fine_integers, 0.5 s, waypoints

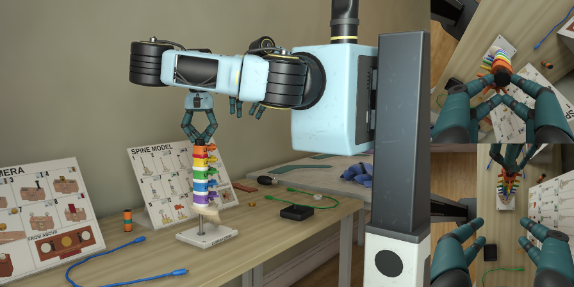R 425 -106 371, 0 39 -92, 100 0 0, 57, tips 19 -37 131, 19 37 131, -19 37 131, -19 -37 131. L 459 65 308, 5 -7 -100, 78 63 0, 23, tips 18 20 131, 19 -20 131, -19 -7 126, -19 7 126. Base. Camera -386 934 466, 66 -73 -15, -74 -67 -1
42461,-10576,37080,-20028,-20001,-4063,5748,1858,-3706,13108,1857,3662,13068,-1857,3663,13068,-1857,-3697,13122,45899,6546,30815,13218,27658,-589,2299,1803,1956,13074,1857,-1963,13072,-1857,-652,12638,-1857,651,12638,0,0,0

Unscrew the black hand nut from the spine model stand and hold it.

42440,-10537,37089,-20030,-20004,-4064,5807,1858,-3706,13041,1857,3701,13070,-1857,3701,13070,-1857,-3671,13070,46551,8211,30815,-2454,30469,140,868,1803,1665,13016,1857,-1552,12987,-1857,-502,12638,-1857,601,12638,49,31,-4
